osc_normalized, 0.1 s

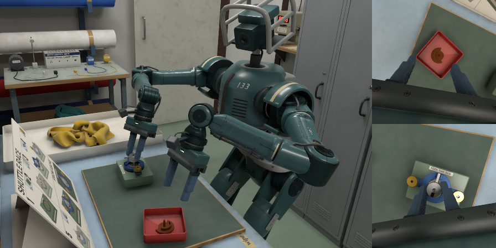R 497 -32 102, 36 17 -92, 40 -92 -2, 30. L 496 289 152, 36 5 -93, 14 -99 0, 70. Base. Camera 847 957 659, -45 -80 -39, -88 48 3

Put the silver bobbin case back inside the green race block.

[0.001, 0.001, -0.007, 0.000, 0.000, 0.000, 1.00, 0.000, 0.000, 0.000, 0.000, 0.000, 0.000, -0.28, 0.000, 0.000, 0.000]
